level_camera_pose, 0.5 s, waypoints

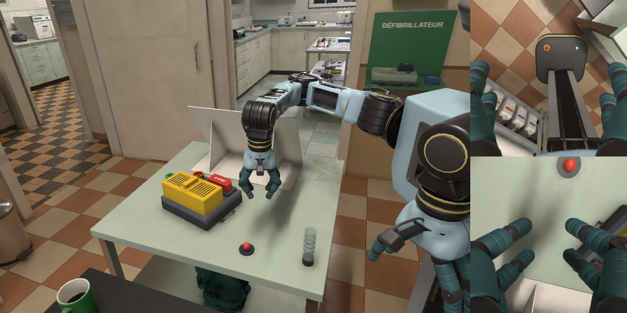R 42 479 692, -2 100 1, -100 -2 5, 31, tips 19 -24 131, 19 24 130, -19 24 131, -19 -24 131. L 248 384 307, 0 100 0, -39 0 92, 112, tips 19 66 131, 19 -66 131, -19 -66 131, -19 66 131. Base. Camera 632, -2 47 88, 100 5 0
R511620423498600501400498505031t500500500i500500500m500500500r500500500 L562596327500600500461500592112t500500500i500500500m500500500r500500500 B500500500

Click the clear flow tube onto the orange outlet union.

R534621397500600501441501419031t500501500 B500500501
